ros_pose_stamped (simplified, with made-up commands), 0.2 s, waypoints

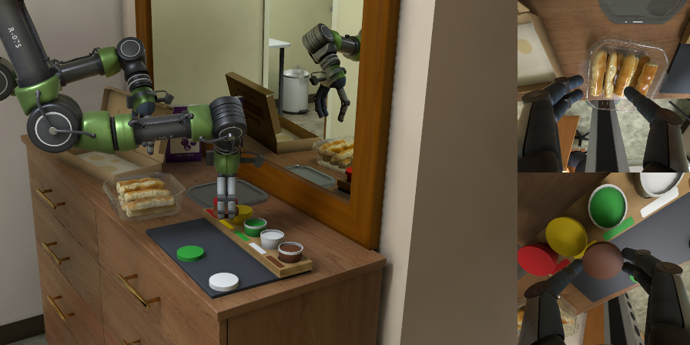R 515 -376 989, -2 -1 -100, -59 -81 2, 54, tips 0 -38 145, 12 33 147, -12 33 147. L 505 -33 1052, -1 -4 -100, -19 -98 4, 58, tips 0 38 146, 12 -37 146, -12 -37 147. Base. Camera -336 -1530 1588, 60 73 -34, 78 -63 2
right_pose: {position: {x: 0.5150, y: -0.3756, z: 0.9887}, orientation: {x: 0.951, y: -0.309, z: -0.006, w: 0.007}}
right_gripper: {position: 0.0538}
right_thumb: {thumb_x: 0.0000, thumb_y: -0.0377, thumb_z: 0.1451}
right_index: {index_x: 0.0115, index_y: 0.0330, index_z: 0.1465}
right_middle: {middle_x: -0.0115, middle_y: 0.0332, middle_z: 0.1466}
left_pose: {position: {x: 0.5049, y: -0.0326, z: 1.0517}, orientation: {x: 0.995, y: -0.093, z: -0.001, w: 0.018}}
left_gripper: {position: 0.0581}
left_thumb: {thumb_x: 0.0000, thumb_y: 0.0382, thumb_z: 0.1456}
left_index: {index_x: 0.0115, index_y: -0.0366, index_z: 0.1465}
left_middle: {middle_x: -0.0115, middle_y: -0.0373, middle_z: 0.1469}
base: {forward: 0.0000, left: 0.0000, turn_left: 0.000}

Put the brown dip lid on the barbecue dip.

right_pose: {position: {x: 0.5236, y: -0.4470, z: 0.9885}, orientation: {x: 0.944, y: -0.329, z: -0.006, w: 0.011}}
right_gripper: {position: 0.0393}
right_thumb: {thumb_x: 0.0000, thumb_y: -0.0333, thumb_z: 0.1445}
right_index: {index_x: 0.0115, index_y: 0.0302, index_z: 0.1462}
right_middle: {middle_x: -0.0115, middle_y: 0.0283, middle_z: 0.1458}
left_pose: {position: {x: 0.5047, y: -0.0328, z: 1.0517}, orientation: {x: 0.995, y: -0.093, z: -0.001, w: 0.018}}
left_gripper: {position: 0.0584}
left_thumb: {thumb_x: 0.0000, thumb_y: 0.0388, thumb_z: 0.1456}
left_middle: {middle_x: -0.0115, middle_y: -0.0379, middle_z: 0.1468}
